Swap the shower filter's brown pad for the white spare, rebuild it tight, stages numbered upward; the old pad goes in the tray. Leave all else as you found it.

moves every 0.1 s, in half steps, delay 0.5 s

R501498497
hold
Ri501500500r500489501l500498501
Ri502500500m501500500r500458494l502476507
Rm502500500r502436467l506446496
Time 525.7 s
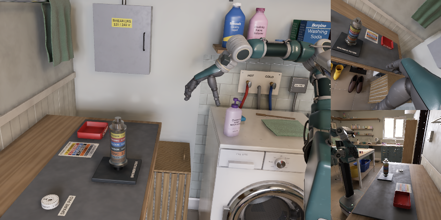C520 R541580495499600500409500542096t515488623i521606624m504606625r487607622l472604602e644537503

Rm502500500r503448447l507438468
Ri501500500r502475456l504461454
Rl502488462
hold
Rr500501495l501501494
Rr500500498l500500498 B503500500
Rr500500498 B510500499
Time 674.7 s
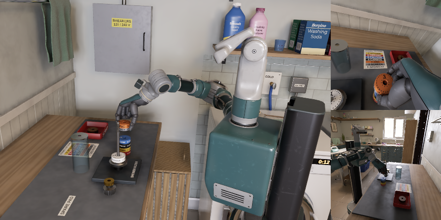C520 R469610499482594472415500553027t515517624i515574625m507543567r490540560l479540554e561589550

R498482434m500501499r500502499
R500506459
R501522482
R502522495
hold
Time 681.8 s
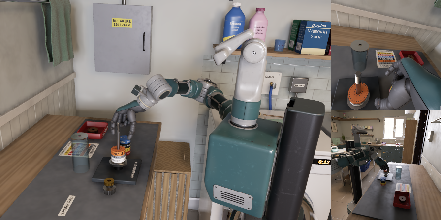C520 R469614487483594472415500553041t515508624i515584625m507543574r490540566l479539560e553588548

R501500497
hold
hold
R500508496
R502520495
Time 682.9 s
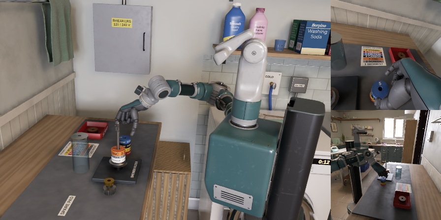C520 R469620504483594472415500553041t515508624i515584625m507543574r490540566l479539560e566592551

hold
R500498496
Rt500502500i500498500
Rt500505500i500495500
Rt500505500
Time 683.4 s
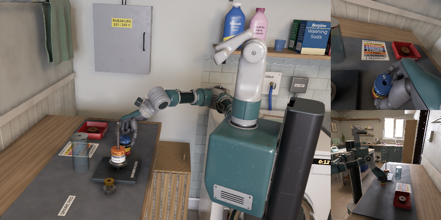C520 R469630504482594472415500553041t515508624i515584625m507543574r490540566l479539560e567596551

Rt500504500i500495500
Rt500504500i500495500
Ri500495500
Rt500504500i500495500
Rt500504500i500498500
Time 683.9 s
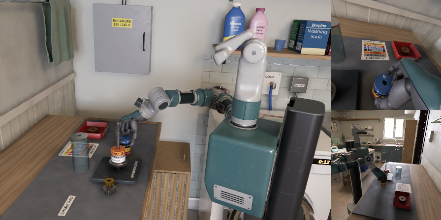C520 R469630504482594472415500553035t515512624i515581625m507543574r490540566l479539560e567596551

Ri500496500
Rt501509499i501491498m500500498r500500498l500500498
R501498497t501514498i502485497m500500497r500500497
R501488497i501486497m500500497l501500497
R501472497t500515498i501486498m500500497r500500497
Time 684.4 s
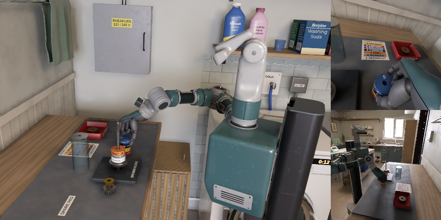C520 R469630504482594472415500553029t515515624i515576626m507543574r490540566l479539560e567596551

R500444494m500500497r500500497l501501497
R498420486m500500497
R500404474i502485497m500500497r500500497l500500498e471458493
R500398463m500500497l500500498e466448490
R499400451t501515498m500500497r500501497l500500498
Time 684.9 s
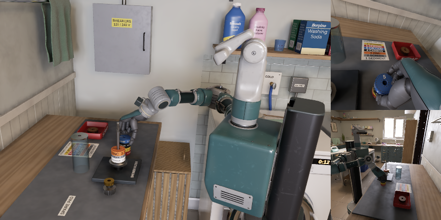C520 R469629504483595472415500553027t515517624i515574625m507543571r490540563l479539557e567596551

R499406440
R499416429i501486497m500501498l500501498
R500420422m500501498r499501498
R499430414
R500444411e442444459
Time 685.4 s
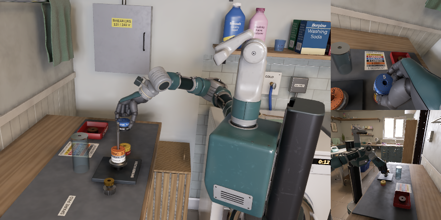C520 R469604497482594472415500553027t515517624i515574626m507544566r490540559l479540553e559584549

R499472425499500498500r500502499l500501499
R500498444
R500518470
R501524487
R503518497
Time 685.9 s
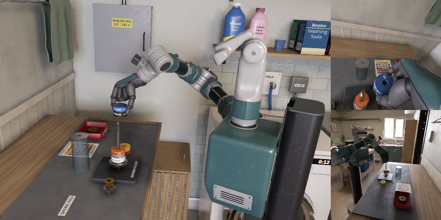C520 R468585477482595473415500553027t515517625i515574625m507545563r490542556l478541551e543570540

R503508497
hold
hold
hold
R498500496
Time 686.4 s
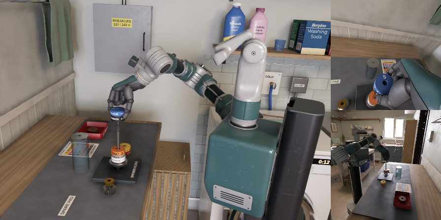C520 R468588470483595472416501554027t515517625i515574625m507545563r490543556l478542551e538569538

R498502496
R498506496
R501508497
R501508497
R501506497
R501508497
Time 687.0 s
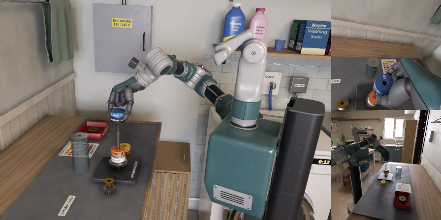C520 R468589469483595472416501553027t515517625i515574625m507545563r490543556l478542551e538569538

R501508497
R501506497
hold
hold
R501512497
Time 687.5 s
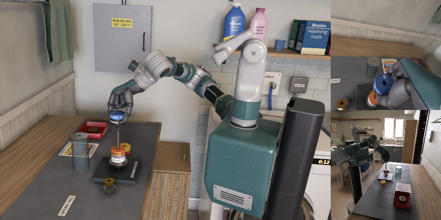C520 R468591469483595472415501553028t515517625i515574625m507545563r490543556l478542551e538571538

R501528497
R501546497
R501558497
R500564496
R501564497e506526508
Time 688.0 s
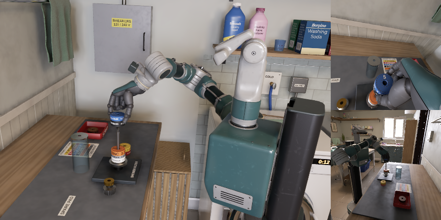C520 R468592469483595472416501554028t515517625i515574625m507545563r490543556l478542551e538571538

R503556497e505524507
R503546497
R501534497
R501522497
hold
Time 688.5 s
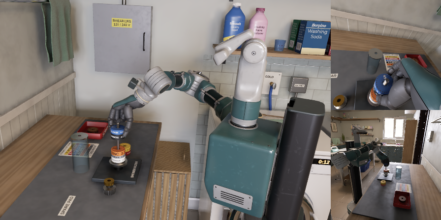C520 R468606469483595472415501553028t515517625i515574625m507545563r490543556l478542551e538578540

hold
hold
hold
Rt500508499i501493499
Rt500501500i500500501
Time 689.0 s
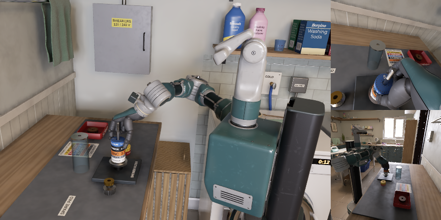C520 R468615469483595472415500553027t515517625i515574625m507545563r490543556l478542551e538583541

Rt500499500i500501500
Rt500498500i500501500
Rt500498500i500501499
Rt500497500i500502500
Rt500493500i500509500m500499504r500498504l500499503
R500500496t500494500m500500506
Rt500496500m500500506r500498507l501498506
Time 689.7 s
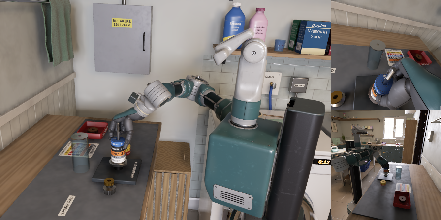C520 R468615469483595472415501553030t515515625i515576626m507545563r490543556l478542551e538583541

R501500497t500499500m500500506r500500504l501499503
R501492497m500499505r500500504l500500502
R501480497r500500502l500500502
R500462500m500500502r500500502
R501448502r500500502
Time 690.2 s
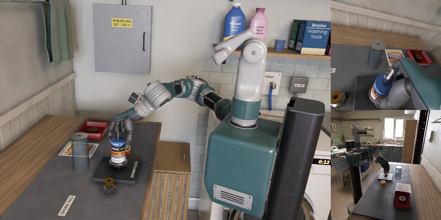C520 R468615469483595472415501553041t515508625i515584626m507544568r490541560l478540554e538583541

R501450519l500500502
R501470545r500499501
R503496575r500499501
R504520592l501499501e577530535
R503538594e584536534
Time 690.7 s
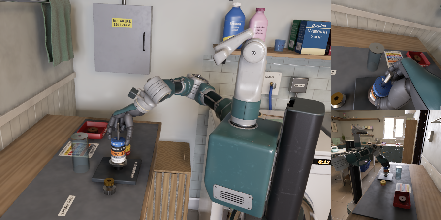C520 R468610470483595472416500554041t515508625i515585625m507543574r490541564l478540558e538581541

R503552590e578538526
R503562579e569538519
R504572566503502501500
R503566544
R502550521
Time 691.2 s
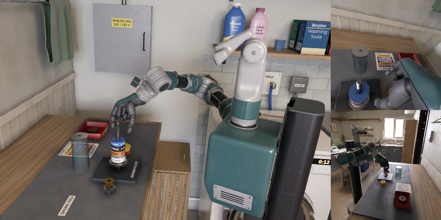C520 R468609489483594472415501553041t515508625i515585625m507544574r490540566l479539560e554584548

R500528506
R502514499
R501502497
hold
hold
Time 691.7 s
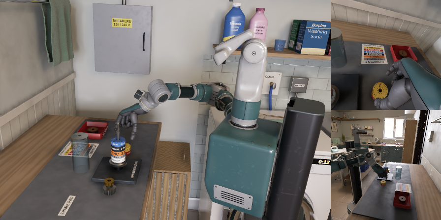C520 R469624504483595473416500554041t515508625i515585625m507544574r490540566l479539560e566592551

hold
R500510496
R500526496
R500544496
R501552497
R503546497
R502532495
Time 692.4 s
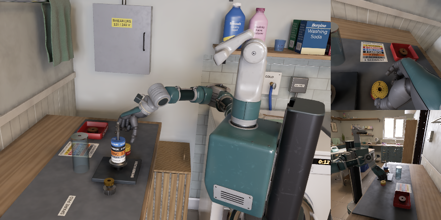C520 R469627504483595473416500554041t515508625i515585625m507544574r490540566l479539560e567593551

R500516496
hold
hold
hold
Rt500503500i500495500
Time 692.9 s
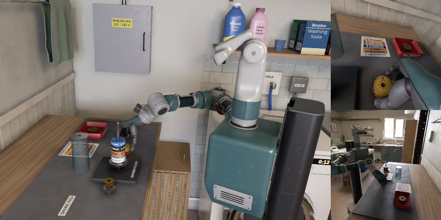C520 R469637504483595473416500554041t515508625i515585625m507544574r490540566l479539560e567598551

hold
hold
Rt500503500i500495500
Rt500503500i500495500
Ri500495500
Rt500503500i500495500
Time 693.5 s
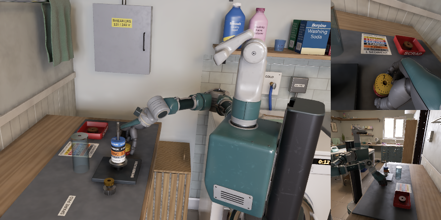C520 R469639504483595473416500554039t515509625i515582626m507544574r490540566l479539560e567599551

Rt500504500i500494500
Rt500504500i500499500
Ri500496499l500500499
Rt500509499i501491498m500500498r500501498l500501498
Rt501514498i502484497m500500497r500500497l501500497
R501492497m500500497r500500497l501500497
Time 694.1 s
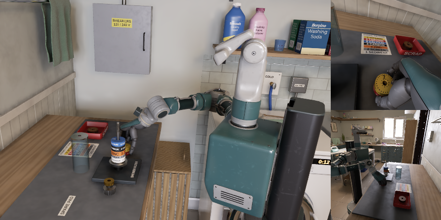C520 R469639504483595473416500554031t515514625i515575626m507544574r490540566l479539560e567599551

R501480497t501516497i502484497m500500497r500500497l501500497
R500456496m500500497r500500497e501480502
R501430493m500500497r500500497l500500498e496466502
R501408487m500500497r500500497l500500498
R500400480
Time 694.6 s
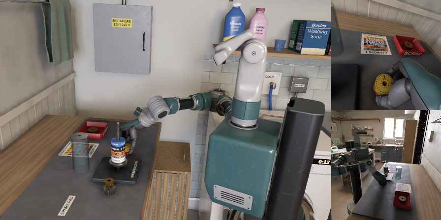C520 R469639504483595473416500554028t515515625i515573625m507544572r490540564l479539558e567599551

R498398470m500500497r500501497l500501498
R499400461500498500500
R500404452m500500497l500501498e462452488
R500410444m500501498r499501499e459448485
R499414435e452446479
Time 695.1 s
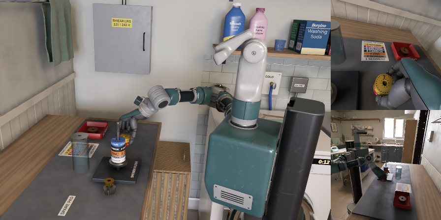C520 R469626503483595473416500554028t515516624i515573625m507544568r490540560l479539554e566593551

R499420429
R500432422r500501499l500501499
R499444416498500501500
R500468422
R499496442
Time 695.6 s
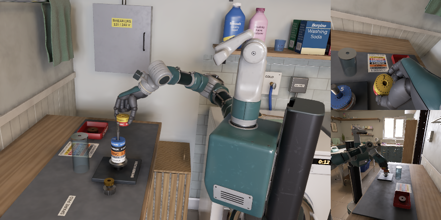C520 R469601493483595473415500553028t515516624i515573625m507544564r490541557l479540552e556581548

R501516465
R500524485
R501520493
hold
hold
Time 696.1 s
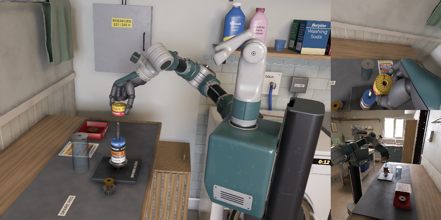C520 R468585474482594472416500554028t515516624i515573625m507545563r490542556l478542551e541568539

hold
R501500497
R500504500
R500506500
R500508500
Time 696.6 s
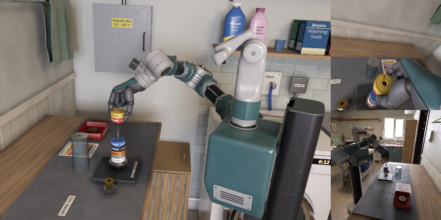C520 R468589469482594472416500554028t515516624i515573625m507545563r490542556l478542551e539569538

R501508497
R501510497
R500508496
R501508497
R501506497
hold
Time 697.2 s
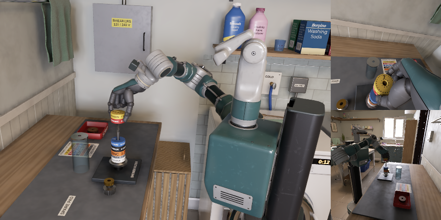C520 R468590470482594472416500554028t515516624i515573625m507545563r490542556l478542551e539570538

R501500497
hold
hold
R501510497e506500504
R501524497
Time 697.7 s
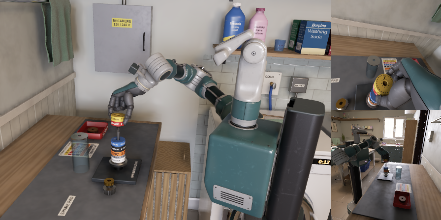C520 R468593470482594472415500553028t516515624i515572625m507545563r490542556l478542551e539571539

R501540497
R501552497
R501548497t499515498r500501500
R503538497
R503526497
R501518497
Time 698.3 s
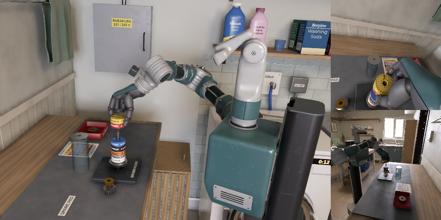C520 R468595470482594472415500553028t516515624i515572625m507545563r490542556l478542551e539572539

R501510497
hold
hold
Rt500508499i501492499
Rt500499500i500499500
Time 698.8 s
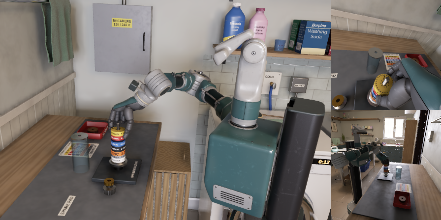C520 R468606470482594472416500554028t515515624i515572625m507545563r490543556l478542551e539578540

Ri500501500
Rt500498500i500501500
Rt500498500i500502500
Rt500497500i500503500
Rt500493500i500511500m500499504r500499502l500499503
Rt500495500m500500506r500498506
Rt500498500m500500506r500499505l501498506
